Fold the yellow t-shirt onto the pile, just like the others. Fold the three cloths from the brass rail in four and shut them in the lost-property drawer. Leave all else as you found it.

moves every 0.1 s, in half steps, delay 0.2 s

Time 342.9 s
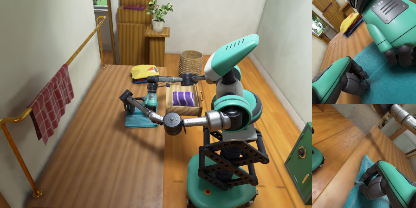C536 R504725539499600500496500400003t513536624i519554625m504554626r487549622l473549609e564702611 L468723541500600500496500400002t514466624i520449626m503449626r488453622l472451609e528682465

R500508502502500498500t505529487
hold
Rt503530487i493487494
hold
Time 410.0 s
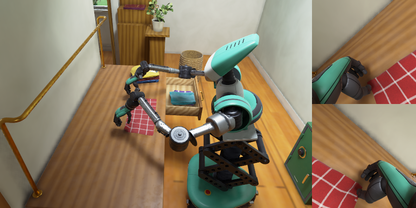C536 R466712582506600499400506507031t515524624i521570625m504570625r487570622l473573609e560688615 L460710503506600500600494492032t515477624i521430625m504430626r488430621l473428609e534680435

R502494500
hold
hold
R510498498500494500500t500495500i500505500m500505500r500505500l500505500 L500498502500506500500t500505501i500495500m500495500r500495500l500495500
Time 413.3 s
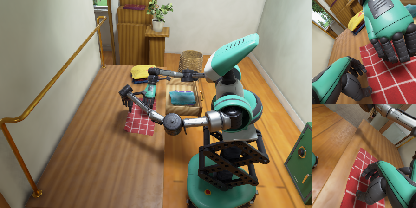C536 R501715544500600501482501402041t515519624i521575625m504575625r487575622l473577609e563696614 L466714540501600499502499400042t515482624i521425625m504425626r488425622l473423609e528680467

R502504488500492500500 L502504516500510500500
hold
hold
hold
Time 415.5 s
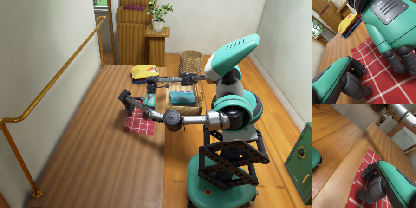C536 R501726539500600500491500400033t515523624i521572625m504570625r487570622l473574609e564701611 L467725543500600500491500400033t515477624i521429625m504429625r488430622l472428609e528683472

Rt500505500i500496500m500495500r500495500l500495500 Lt500496500i500505500m500505500r500505500l500505500
Rt500505500i500496500m500495500r500495500l500495500 Lt500496500i500505500m500505500r500505500l500505500
Rt500505500i500496500m500495500r500495500l500495500 Lt500496500i500505500m500505500r500505500l500505500
Rt500505500i500496500m500495500r500495500l500495500 Lt500496500i500505500m500505500r500505500l500505500
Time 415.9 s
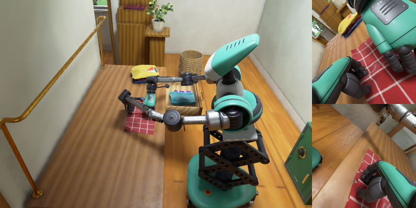C536 R501726539500600500491500400024t515527625i521567625m504564625r487564622l472567609e564701611 L467724543500600500491500400023t515473624i521435625m504435625r488436622l472434609e528683472

Rt500506500i500496501m500495500r500495500l500495500 Lt500496500i500505500m500505500r500505500l500505500
Rt500506500i500496501m500494500r500495500l500495500 Lt500496500i500505500m500505500r500505500l500505500
Rt500506500i500495500m500494500r500495500l500494500 Lt500495500i500505500m500505500r500505500l500505500
Rt500506499i500493499m500494499r500495500l500494500 Lt500495500i500506500m500505500r500505500l500505500
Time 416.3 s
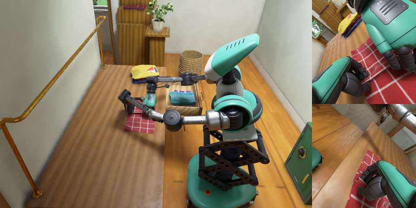C536 R501726539500600500491500400013t515532625i521562626m504558626r487557622l472560609e564701611 L467724543500600500491500400013t515469624i521441626m504442625r488442622l472441609e528683472

Rt500507499i500493499m500494499r500494500l500494500 Lt500495500i500506500m500506500r500505500l500505500
Rt500507500i500494500m500494500r500494500l500494500 Lt500494500i500507500m500506500r500505500l500506500
Ri500495500m500495500r500495500l500495500 Lt500493499i500507498m500507499r500505500
Rt500501499i500494499m500495499 Lt500492497m500504498l501503500
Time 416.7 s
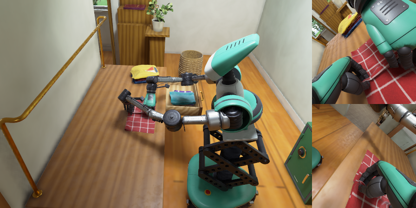C536 R502726539500600500491500400002t515536625i521555625m504552626r487551622l472553610e564701611 L467724543500600500491500400005t516466625i521446626m504447626r488449622l472447609e528683472

Ri500493498m500497498 Lt501480493i499510496m501506497
Rt501511497i500496499m501496498 Lt502469487i498515493m501509495
Rt502523493i499492497m501494497 Lt503466485i498516492m501510495
Rt504533487i498487494m501491496
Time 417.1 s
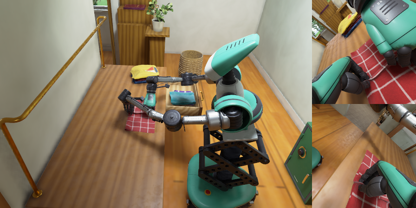C536 R501726539500600500491500400000t514535625i521551625m504550626r487547622l472549610e564701611 L467724543500600500491500400000t516465625i521451625m504450626r488453622l473451609e528683472

Rt504536484i498484492m501489494
hold
Li498519492
hold
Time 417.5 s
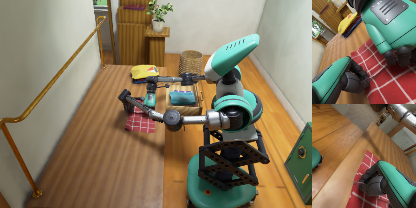C536 R501726539499600500491500400000t514539625i520552626m505551627r487547622l472549610e564701611 L467724543500600500491500400000t516463625i521449626m504449626r488453622l473451609e528683472

hold
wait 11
R502500500 L498500498
R502494500 L498494498
R500486500 L498484500
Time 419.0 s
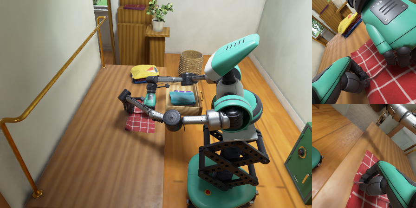C536 R501726539499600500491500400000t514539625i521553626m505552627r487547622l472549610e564701611 L467724543500600500491500400000t516463625i521450626m504449626r488453622l473451609e528683472

R500476498 L500476500
R502468498e492482502 L500468500
R502462500 L500462500
R502460502 L500460500
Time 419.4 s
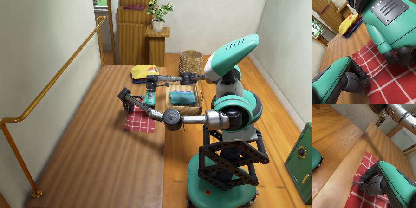C536 R501722539500600500491500400000t514539625i521553626m505552627r487547622l472549610e563699611 L466720543500600499491499400000t516463625i521450626m504450626r488453622l473451609e528681472

R502462500 L500464500
R502476498 L500476500
hold
hold
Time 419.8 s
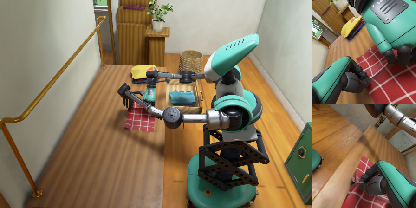C536 R501715539500600501491500400000t514539625i521553626m505552627r487547622l472549610e561696611 L466713543500600500491500400000t516463625i521450626m504450626r488453622l473451609e528678472

R500500502
R500498502 L500498500
R502490500 L502490500
R506478500 L504478500
R508466498 L506466498
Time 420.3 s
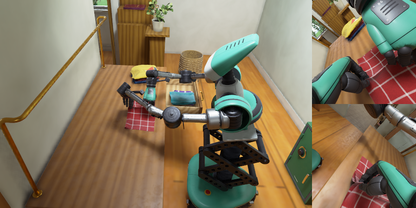C536 R501714539500600501491501400000t514539625i521553626m505552627r487547622l472549610e561695611 L466713543500600500491500400000t516463625i521450626m504450626r488453622l473451609e528678472

R508458500 L506456498
R510450498 L508450500
R510446500 L508446500
R510444498 L510444500
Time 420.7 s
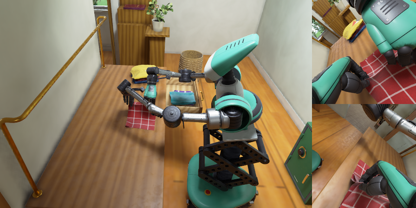C536 R503707539500600501491501400000t514539625i521553626m505552627r487547622l472549610e560692611 L468706543500600500491500400000t516463625i521450626m504450626r488453622l473451609e527675471

R510444500 L508444498
R512446498 L508446498e500470498
R512446500 L510444500e500468500
R512444498 L510444500e502468502
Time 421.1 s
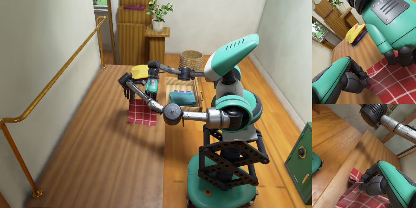C536 R504696539500600501491501400000t514539625i521553626m505552627r487547622l472549610e557688610 L469695543500600500491500400000t516463625i521450626m504450626r488453622l473451609e527669471

R510444500 L508444500
R510448498 L508446498
R510454500 L508452498
R508462500 L506462500
